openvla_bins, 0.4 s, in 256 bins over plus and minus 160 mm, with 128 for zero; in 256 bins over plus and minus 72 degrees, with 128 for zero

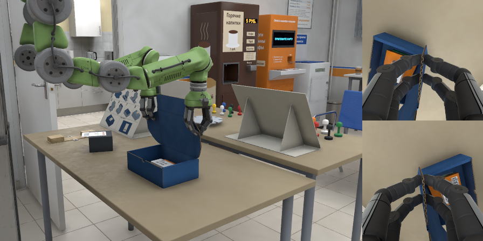R 59 38 1276, -1 97 26, -96 7 -28, 0, tips 18 -6 145, 18 6 146, -18 7 146, -18 -5 146. L -125 -14 1509, 4 98 20, 52 -19 83, 0, tips 18 6 145, 18 -5 146, -18 -6 146, -18 5 146. Base. Camera 510, 0 -98 -22

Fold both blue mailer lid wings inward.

106 130 132 135 203 148 0 128 128 128 128 128 128 128 128 128 128 128 128 125 135 106 123 54 105 0 128 128 128 128 128 128 128 128 128 128 128 128 128 128 128
